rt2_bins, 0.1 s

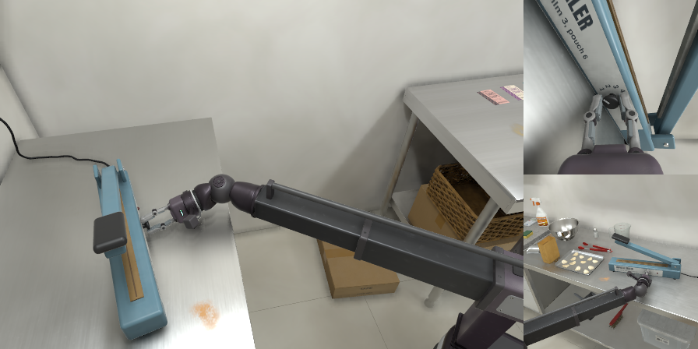R 353 -1027 36, 82 -53 -22, -2 -41 91, 23. Camera 664 -497 722, -61 -40 -69, -55 84 0

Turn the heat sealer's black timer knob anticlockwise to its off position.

0 128 128 128 128 128 128 255
